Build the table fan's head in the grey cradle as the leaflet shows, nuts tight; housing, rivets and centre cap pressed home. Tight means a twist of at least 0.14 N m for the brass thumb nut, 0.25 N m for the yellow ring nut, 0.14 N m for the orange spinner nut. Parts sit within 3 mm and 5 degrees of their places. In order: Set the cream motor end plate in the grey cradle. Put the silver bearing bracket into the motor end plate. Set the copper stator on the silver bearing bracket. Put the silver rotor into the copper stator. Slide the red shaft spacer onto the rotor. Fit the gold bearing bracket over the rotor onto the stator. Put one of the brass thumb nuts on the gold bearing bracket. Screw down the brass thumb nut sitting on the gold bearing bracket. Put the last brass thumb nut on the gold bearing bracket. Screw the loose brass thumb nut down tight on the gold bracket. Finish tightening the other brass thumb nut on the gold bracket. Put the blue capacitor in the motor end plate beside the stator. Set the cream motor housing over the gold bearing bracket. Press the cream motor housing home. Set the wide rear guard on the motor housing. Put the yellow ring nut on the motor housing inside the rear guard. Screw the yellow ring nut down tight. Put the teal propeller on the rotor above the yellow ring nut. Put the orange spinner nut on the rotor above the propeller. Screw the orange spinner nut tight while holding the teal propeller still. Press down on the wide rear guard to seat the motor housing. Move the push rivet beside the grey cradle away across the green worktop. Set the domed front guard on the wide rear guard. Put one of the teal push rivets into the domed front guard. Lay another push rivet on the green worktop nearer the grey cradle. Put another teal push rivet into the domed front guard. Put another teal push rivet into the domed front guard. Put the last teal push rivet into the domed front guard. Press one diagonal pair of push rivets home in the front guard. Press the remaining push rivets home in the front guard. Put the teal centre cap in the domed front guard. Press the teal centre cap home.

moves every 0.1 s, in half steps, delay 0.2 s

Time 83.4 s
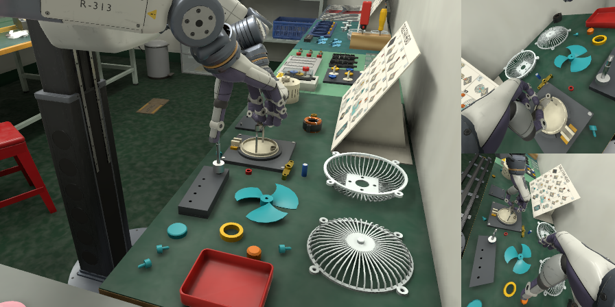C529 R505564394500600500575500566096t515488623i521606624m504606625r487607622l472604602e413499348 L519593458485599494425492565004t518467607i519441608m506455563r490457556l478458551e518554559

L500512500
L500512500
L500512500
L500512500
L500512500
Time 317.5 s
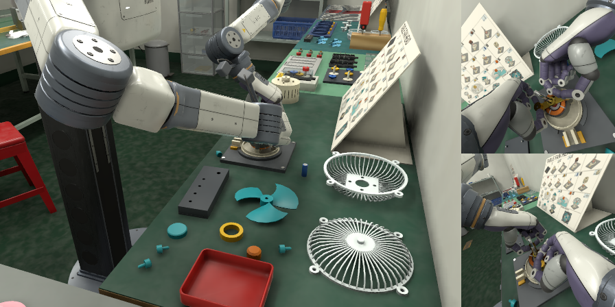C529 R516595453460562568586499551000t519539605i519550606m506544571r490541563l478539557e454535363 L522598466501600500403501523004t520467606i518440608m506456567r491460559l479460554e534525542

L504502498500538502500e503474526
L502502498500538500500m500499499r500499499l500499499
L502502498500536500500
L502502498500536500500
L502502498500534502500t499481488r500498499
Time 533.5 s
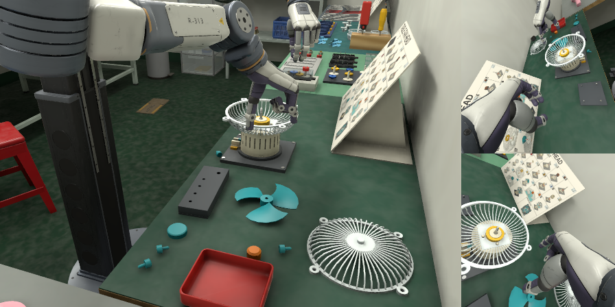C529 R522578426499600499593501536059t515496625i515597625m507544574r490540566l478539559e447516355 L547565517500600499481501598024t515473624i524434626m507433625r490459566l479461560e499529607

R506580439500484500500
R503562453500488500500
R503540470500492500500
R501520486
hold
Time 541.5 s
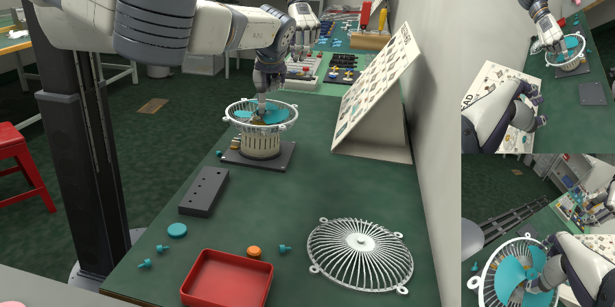C529 R519582464501600498509502600053t516501625i515592625m507545564r490542558l478541553e475519374 L547565516500600500481500598024t515473624i524434626m507433625r490459566l479461560e499529607

R500510500e502498502
R500508500
hold
R500500500t499507501i500492501r500501499
hold
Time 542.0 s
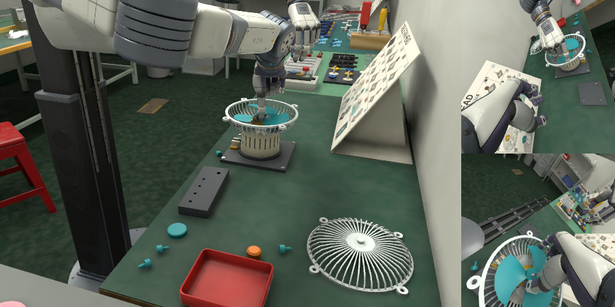C529 R519584464501600498508502600053t516501625i515591625m507545564r490542558l478541553e476519375 L547565516500600500481500598024t515473624i524434626m507433625r490459566l479461560e499529607

hold
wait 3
Rt500506500i500495500
Rt500502500i500499500
Rt500499500i500501500
Rt500497500i500502500
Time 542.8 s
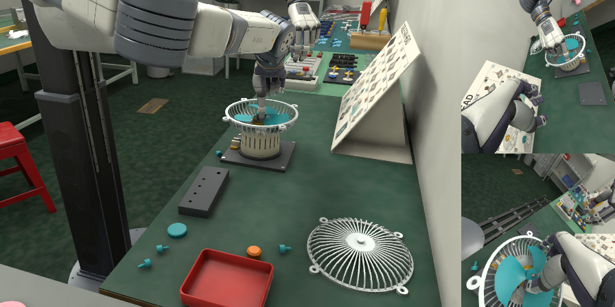C529 R519584464501600498509502600053t515500625i515591626m507545564r490543557l478541553e476519375 L547565517500600500481500598024t515473624i524434626m507433625r490459566l479461560e499529607

hold
Ri500502500
hold
Ri500502500
hold
R500496500i500503500
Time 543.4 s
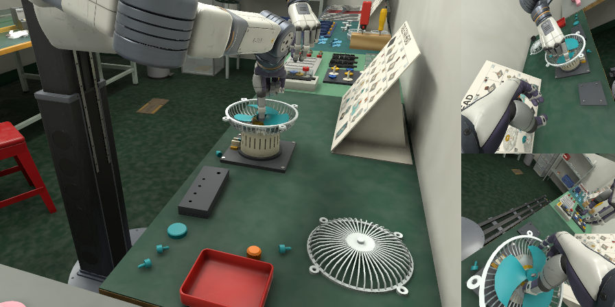C529 R519584464501600498509502600057t515497624i515592626m507545564r490543557l478541553e476519375 L547565516500600500481500598024t515473624i524434626m507433625r490459566l479461560e499529607

R500488500
R500472502t500502501i500503500
R500462502t500502500
R500460502
R500470500t500500499i500501500m500499503r500499502l500500502
R500482498m500500506r500498504l500499504
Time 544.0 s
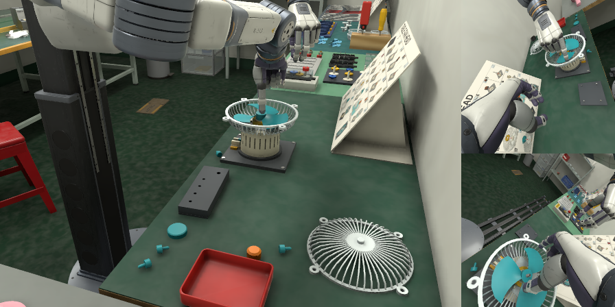C529 R519578464501600498508502600056t515499625i515595626m507545564r490543557l478541553e476517374 L547565517500600500481500598024t515473624i524434626m507433625r490459566l479461560e499529607

Rt500498500r500497504
R500500500m500500506r500497504l500500503
Rm500499505r500499503l500500502
hold
Ri500501500
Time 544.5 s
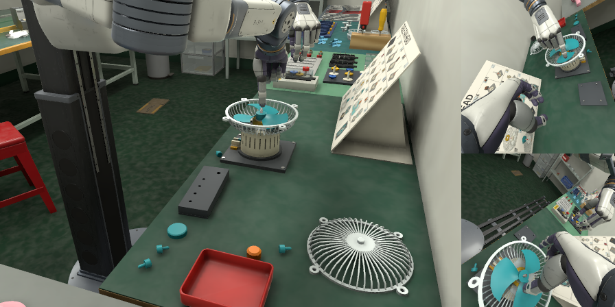C529 R519575464501600498509502600058t515497624i515596626m507544571r490539562l478540557e475515374 L547565516500600500481500598024t515473624i524434626m507433625r490459566l479461560e499529607

Rt500498500i500503499r500501501
Rt500494500i500506499r500501501l501500501
Rt500492499i500508498r500500502
Rt500493498r500500502
Rl500499501
hold
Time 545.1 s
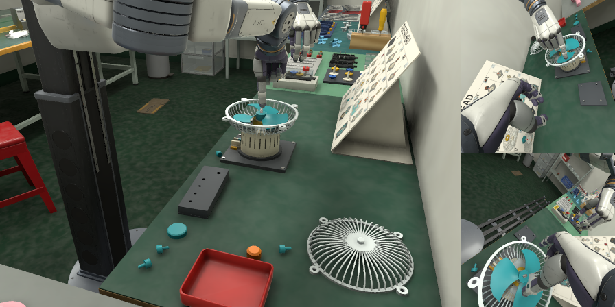C529 R519575464501600498509502600067t515491624i515603625m507543574r490540565l479540558e476515374 L547565516500600500481500598024t515473624i524434626m507433625r490459566l479461560e499529607

hold
hold
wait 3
R498502484500494500500t500513502i500491501
R496504464500488500500t500516502i500488501
R493506432500480502500i500489500
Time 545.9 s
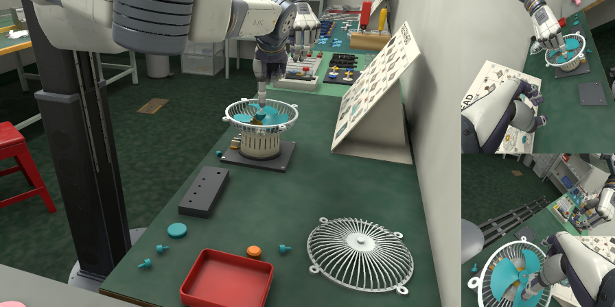C529 R519575464501600498509502600071t515487623i515604624m507543574r490540566l478539559e476515374 L547565517500600500481500598024t515473624i524434626m507433625r490459566l479461560e499529607

R491506408500472502500e456504462
R489508391500466500500i500493490
R489510385500464500500t500499497i501488482
R489510385500462502500t500504494i501489484
R489512387500462502500t501509487i502491490e468500479
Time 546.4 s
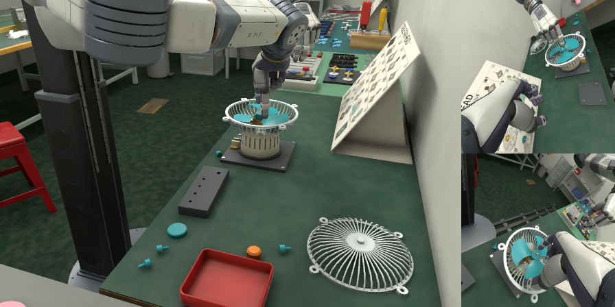C529 R518577447501600499489502599046t515504625i515588624m507543574r490540566l478539559e467517366 L547565516500600499481500598024t515473624i524434626m507433625r490459566l479461560e499529607

R489520387500464502500t501511483i501497497e472500483
R489528389500466502500t501510487i501495500e479504488
R489536391498466502500t500509493i500497500e487506493
R489542393498464502500t499500502i500496500r500500499
R489546393498466502500t500503500i500499500r500501500
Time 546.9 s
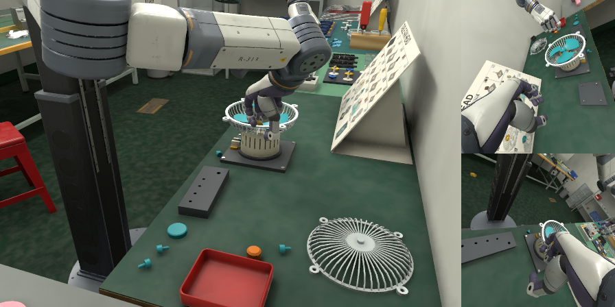C529 R515581417501600500458500591028t516516609i517574607m507543574r490540566l478539559e458519360 L547565517500600499481500598024t515473624i524434626m507433625r490459566l479461560e499529607

R489546393498466500500t500500499i500498500
R491546392498466500500t501504497i501496499m500500497r500501498l501501498
R489546393498464502500i500501500m500500501r500499500l501500500e511508509
R490546397498466502500t500501499i500499499m499500500r500499500e515506511
R492540402498468500500t500501500i499503500m499500502e515506511
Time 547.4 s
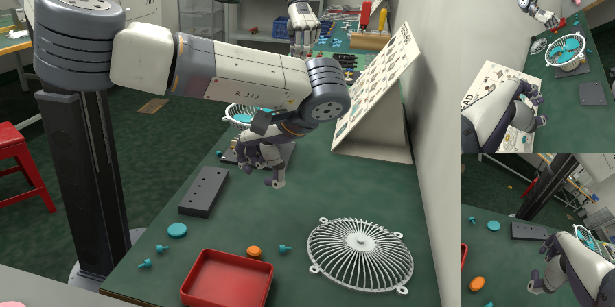C529 R512592390500600501433500574021t516520607i517570607m507543573r490541566l479539559e456522360 L547565516500600500481500598024t515473624i524434626m507433625r490459566l479461560e499529607

R495532426498476500500i500501500m500500501r500500501l500500501
R497520452498484500500
R500510476
hold
R500502500
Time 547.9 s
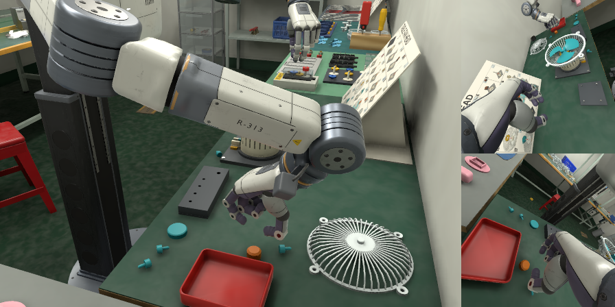C529 R510601369499600501418499557020t517523606i517571607m506543574r490540566l479539560e459524363 L547565516500600500481500598024t515473624i524434626m507433625r490459566l479461560e499529607

hold
hold
R500508500
R500516500
R500528500498498500500
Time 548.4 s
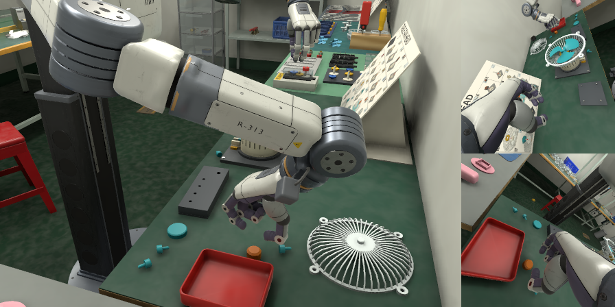C529 R510602368500600500417500556020t517523606i517571607m506543574r490540566l479539560e460524363 L547565516500600500481500598024t515473624i524434626m507433625r490459566l479461560e499529607

R498538500
R498542500
R500538500500500498500
R502526500
R500514498
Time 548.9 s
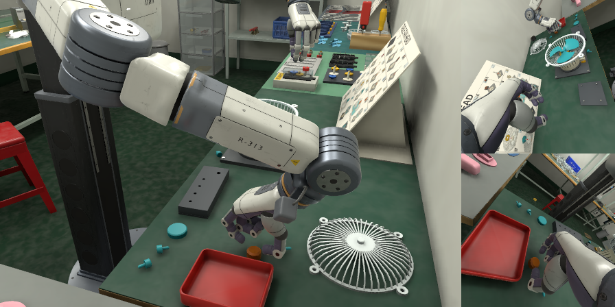C529 R510610368499600499417500555020t517523606i517571607m506543574r490540566l479539560e461528365 L547565517500600500481500598024t515473624i524434626m507433625r490459566l479461560e499529607

R500506500
R500502500
hold
R500500500
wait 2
R500502500
Rt501505500i500496500
hold
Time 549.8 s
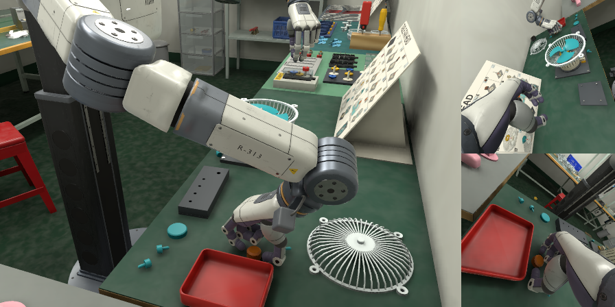C529 R510613368500600499417501555020t517523606i517571607m506543574r490540566l479539560e462530366 L547565516500600500481500598024t515473624i524434626m507433625r490459566l479461560e499529607

Ri500496500
Ri500496500
Rt500501500i500496500
Rt499497500i500496500
Ri500496500
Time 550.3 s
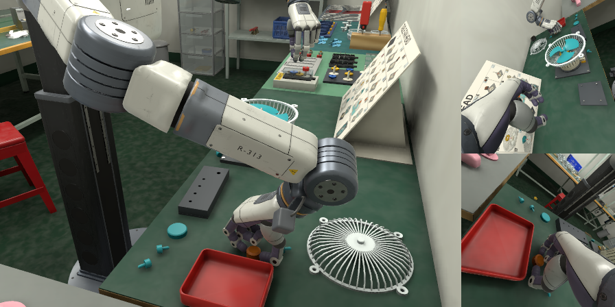C529 R510613368500600499417501555012t517528606i517567607m506543574r490540566l479539560e462530366 L547565517500600500481500598024t515473624i524434626m507433625r490459566l479461560e499529607

Ri501495500
R500502500t500498500
Ri500495500
R500502500t501501500i500499500
R500502500t500505499i500498499m500500498r500501498l500500498
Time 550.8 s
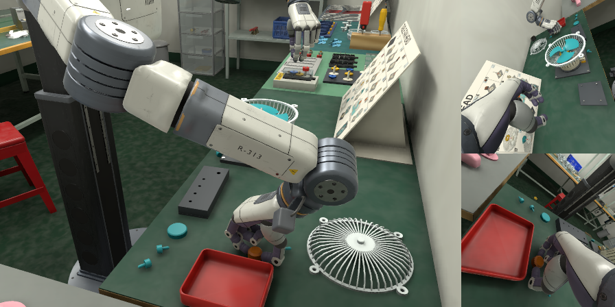C529 R510613368500600499417501555013t517524606i518561608m507543574r490540566l479539560e462530366 L547565517500600500481500598024t515473624i524434626m507433625r490459566l479461560e499529607

Rt500505499m500500497r500500497l500500497
Rt500505499i501497499m500500497
Ri501496498m500500497r500500497l501500497
R500502500m500500497r500500497
Rm500500497l501501498
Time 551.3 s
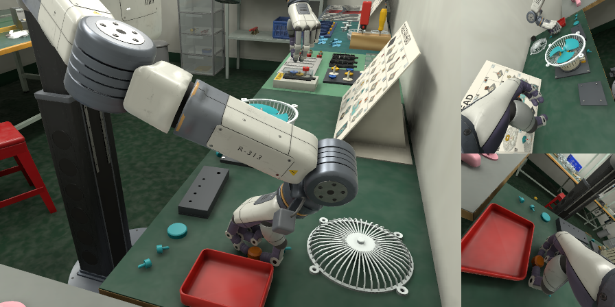C529 R510613368500600499417501555010t517527607i518560608m507543572r490540564l479539557e462531366 L547565517500600500481500598024t515473624i524434626m507433625r490459566l479461560e499529607

Rm500500497r500500497l500500498
hold
Rm500500497r499501498l500501498
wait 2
R500500500m500501498r500501499l500501499
R500494500
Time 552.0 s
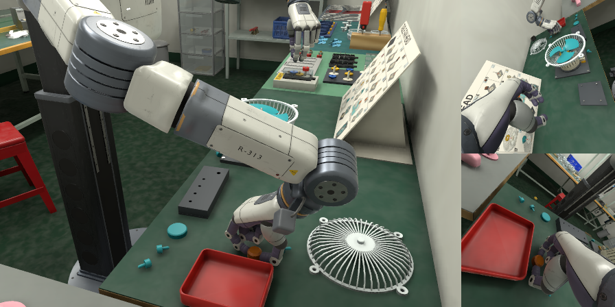C529 R510613368500600499417501555009t517528607i518561608m507543566r490541559l479541553e462531366 L547565517500600500481500598024t515473624i524434626m507433625r490459566l479461560e499529607

R501482506500502500500
R501468514500504500500
R504456536500510500500
R506448558500514500500
R508446580500520500500
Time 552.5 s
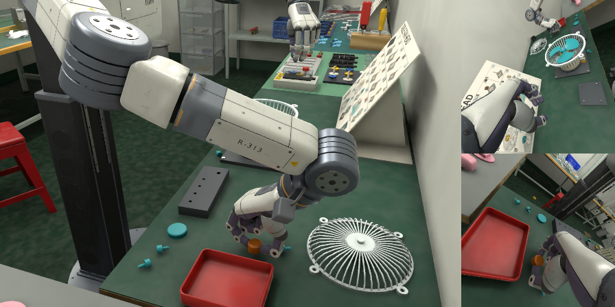C529 R510609370500600499418501557010t517528607i518561608m507544564r490542558l478541552e461529365 L547565516500600500481500598024t515473624i524434626m507433625r490459566l479461560e499529607

R509448592500524500500e491480489
R510452598502526500500e495482492
R512452599502526500500e504484498
R512452599502526500500
R512452599502526500500
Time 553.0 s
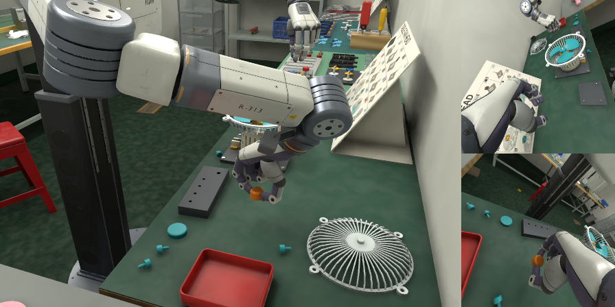C529 R512596391500600499430501572010t517528607i518561608m507544564r490542558l478541552e458524362 L547565517500600500481500598024t515473624i524434626m507433625r490459566l479461560e499529607

R510452600500526500500
R512452599500526500500e519488508
R512456599502526500500e521486510
R510458602502526500500e525488514
R510468603502526500500e528494517
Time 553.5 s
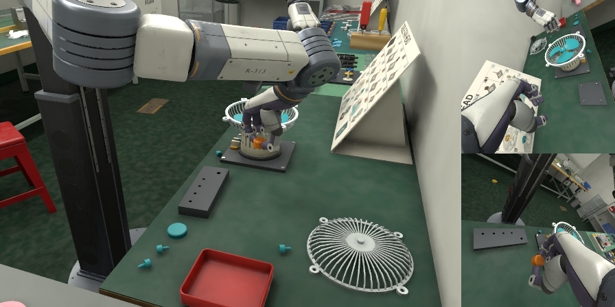C529 R515584416500600498448501585010t517528607i518561608m507544564r490542558l478541552e460521363 L547565516500600500481500598024t515473624i524434626m507433625r490459566l479461560e499529607

R510478605502526500500e532498523
R512490605502528500500e535502527
R512496605500528500500e537504530
R509504596500524500500t499501498r500501499e537504532
R508508580502520498500
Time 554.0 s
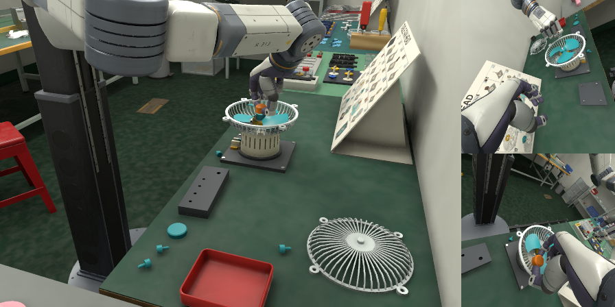C529 R518577443499600499469501595010t517528607i518561608m507544564r490542558l478541552e468520368 L547565516500600500481500598024t515473624i524434626m507433625r490459566l479461560e499529607

R507512550502514498500
R503514526
R501510508
hold
hold
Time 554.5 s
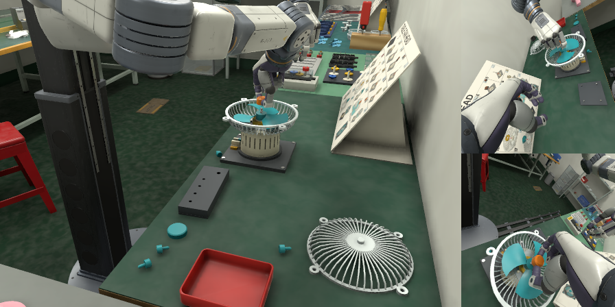C529 R519580458499600499482501598010t517528606i518561608m507544564r490542557l478541552e475521374 L547565517500600500481500598024t515473624i524434626m507433625r490459566l479461560e499529607

hold
R500500500502502500500
R502502500504502500500
R502506500506500501500
R500508500
R500510500
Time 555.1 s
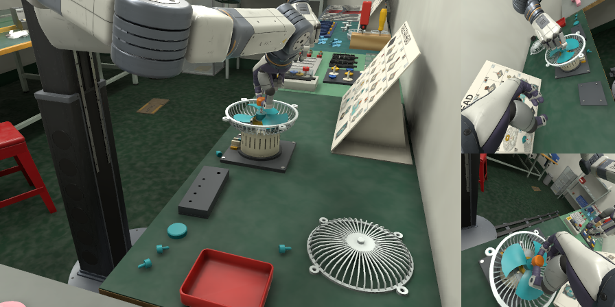C529 R519580458500600501482499598010t517528606i518561608m507544564r490542557l478541552e474522374 L547565517500600500481500598024t515473624i524434626m507433625r490459566l479461560e499529607

R500510500
R500510500
R500510500
R500510500
R500508500
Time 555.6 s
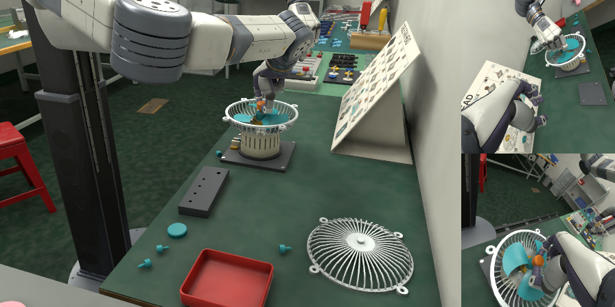C529 R519583458499600503482497598010t517528606i518561608m507544564r490542557l478541552e474524374 L547565517500600500481500598024t515473624i524434626m507433625r490459566l479461560e499529607

R500504500
R500502500
hold
hold
Lt500501500i500498500m500501500
Lt500509502i499488502m499507496
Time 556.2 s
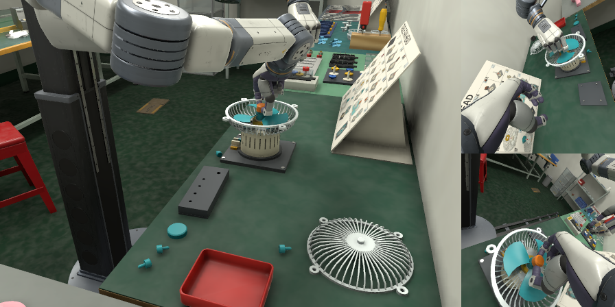C529 R519584458499600503482497598010t517528606i518561608m507544564r490542557l478541552e474525374 L547565517500600500481500598024t515473624i524434626m507433625r490459566l479461560e499529607

Lt499523502i497474502m498519478
Lt500533500i496468500m499521462
Lt500531497i493473496m502513459
Li494485496
Lm500502489
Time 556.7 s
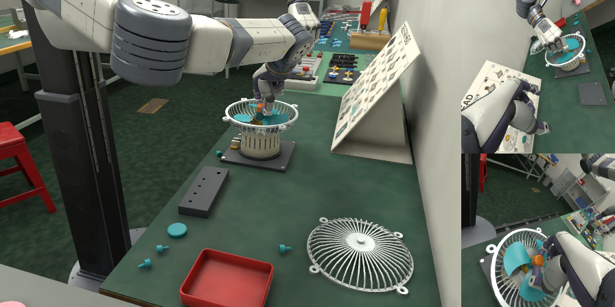C529 R519584458499600502482497598010t517528606i518561608m507544564r490542557l478541552e474525374 L547565517500600500481500598054t515499626i521405627m506454596r490459566l479461560e499529607

Li498498499m500501494
hold
L497502494500502500500t500496501i499505501
L491506487498506500500i500505501
L481512470494514499500t500494501
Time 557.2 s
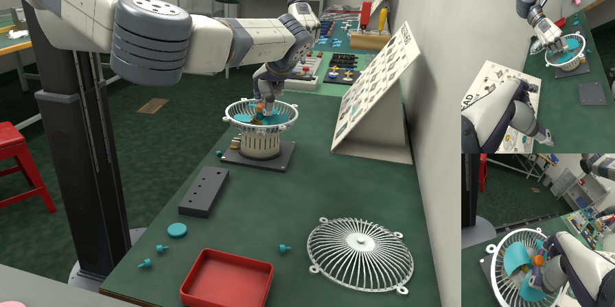C529 R519584458499600502482497598010t517528606i518561608m507544564r490542557l478541552e474525374 L547565516500600500481500598071t515512623i515396624m506456575r490459566l479461560e499529607

L469518451490522499500t500493501i500501500m500500499
L462522437486530499500t500498500i500497499m500501500
L457526430484532500500t500495501i500499500m500500499
L457526428484532500500t500502500i500495499m500500501
L455526428486534501500
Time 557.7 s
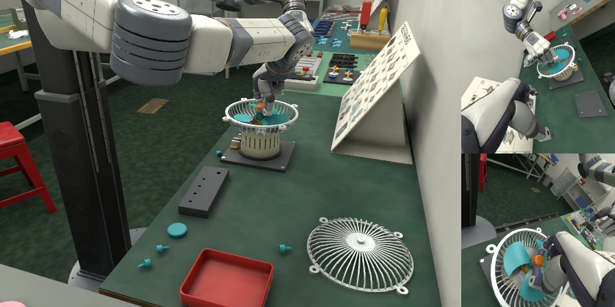C529 R519584458499600502482497598010t517528606i518561608m507544564r490542557l478541552e474525374 L540569505500600492498508600058t515504624i515406627m506457574r490459566l479461560e501535603

L457526430486534503500
L457526430484534504500
L461528435486530503500
L469530447488524503500
L478532464492516503500
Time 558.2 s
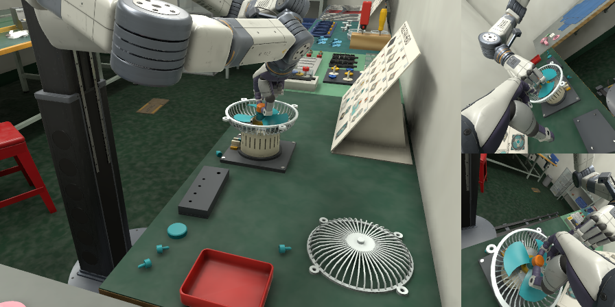C529 R519584458499600502482497598010t517528606i518561608m507544564r490542557l478541552e474525374 L529575487494598479527521594062t515506625i515401626m506456575r490459566l479461560e505547591

L488532483
L498528496i500499499
L500520500
L500512500
hold
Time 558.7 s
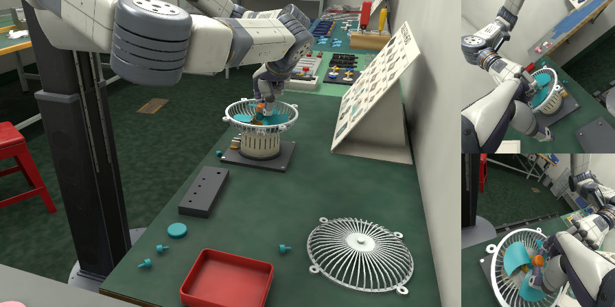C529 R519584458499600502482497598010t517528606i518561608m507544564r490542557l478541552e474525374 L525583480490597476535526590061t515506625i515402626m506456575r490459566l479461560e505554584

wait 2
L500502500
L498506502500498500500
L496508502500494500500
L494508503500488500500
L492506503500484500500
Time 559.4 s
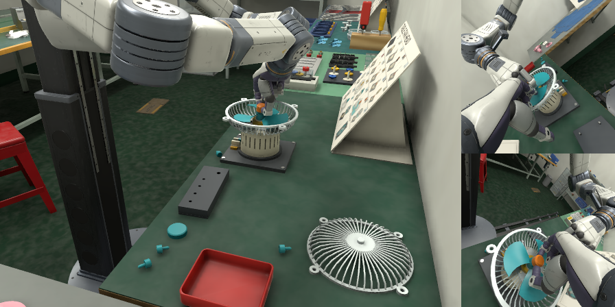C529 R519584458499600502482497598010t517528606i518561608m507544564r490542557l478541552e474525374 L525584480491597476535526590060t515506625i515405627m506456575r490459566l479461560e505555584

L490506503500482500500
L492506503500482500500
L492508501500482500500i500495498
L492508501500482500500i500494498
L500500500500500500500i500494497
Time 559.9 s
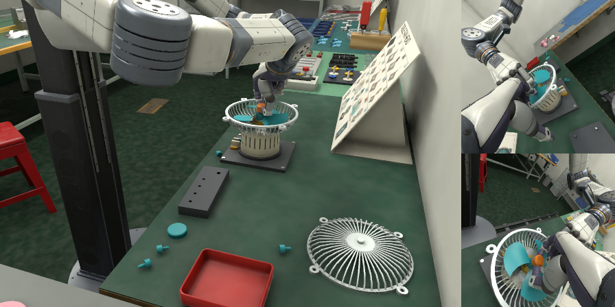C529 R519584458499600502482497598010t517528606i518561608m507544564r490542557l478541552e474525374 L523586481494597475523526594061t515506625i515404627m506456575r490459566l479461560e501555588

Li500493497
Li500493497
Li500494497
L500500500i500495497
Li500494496
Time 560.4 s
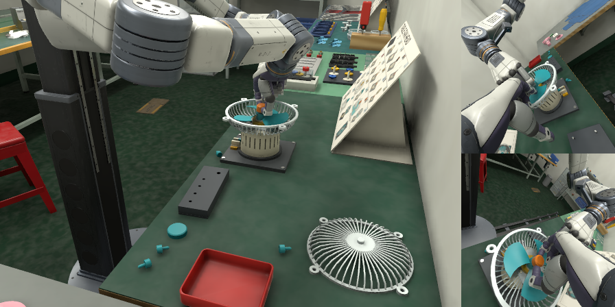C529 R519584458499600503482497598010t517528606i518561608m507544564r490542557l478541552e474525374 L523586481494597474520526595062t515506625i515401626m506456575r490459566l479461560e500555589

Li500492496
L502504500i500499499
L500508500i500501501
L500510498i500503502
L500512498i500504502
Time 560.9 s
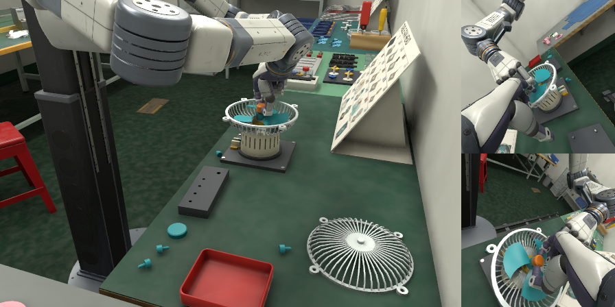C529 R519584458499600503482497598010t517527606i518561608m507544564r490542557l478541552e474525374 L523587481495597475520526595064t515506625i515397623m506456575r490459566l479461560e500555589

L500512500
Li500504501
Li501505501
hold
Li501506501
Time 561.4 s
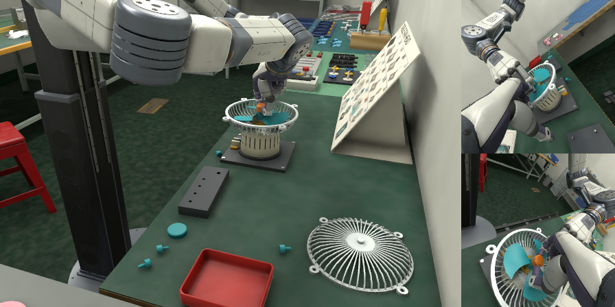C529 R519584458499600502482497598010t517528606i518561608m507544564r490542557l478541552e474525374 L523587481494596473520528594064t515506625i514398625m506456575r490459566l479461560e499555589

Rt499502500i501493497
R500504500498500498500t499503499i501492496r500501499l500500499 L500512500i501507502
R500508500496510498500m500501499
R500508498496540500500 Li501508502
R502508496498570500500 Li501508502
